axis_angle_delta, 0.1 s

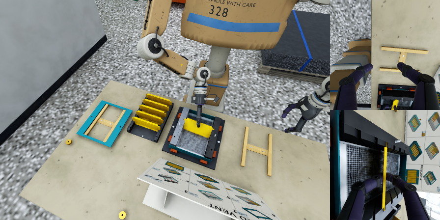R 383 -39 52, 75 15 -65, 66 -9 74, 0, tips 0 -6 145, 0 6 146. L 342 309 143, 0 -9 -100, 100 1 0, 55, tips 0 36 146, 0 -36 147. Base. Camera 798 -99 740, -55 -14 -82, -24 97 -1

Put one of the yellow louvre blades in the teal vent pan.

right position: -0.1 0.0 0.1; thumb: 0.0 2.0 -1.2; index: 0.0 -3.3 -2.4
left thumb: 0.0 0.0 0.0; index: 0.0 0.0 0.0
base: 0.0 0.0 0.0
